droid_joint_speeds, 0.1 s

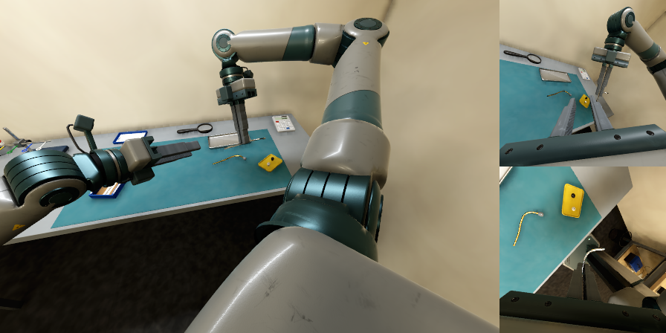R joints -20 107 24 112 134 -99 -51, 356 -437 200, -41 31 -86, -89 9 45, 4. L joints 79 9 -76 116 -112 40 -114, 428 -287 232, -5 -92 -39, -69 -25 68, 34. Torso joints 604. Camera 98 -71 529, 38 -59 -71, -84 -54 0

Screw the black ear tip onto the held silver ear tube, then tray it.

[0.07, -0.04, -0.01, -0.12, 0.26, -0.24, -0.05, 1.00, -0.24, -0.12, -0.10, -0.02, -0.06, -0.58, -0.55, 0.74, 0.000]
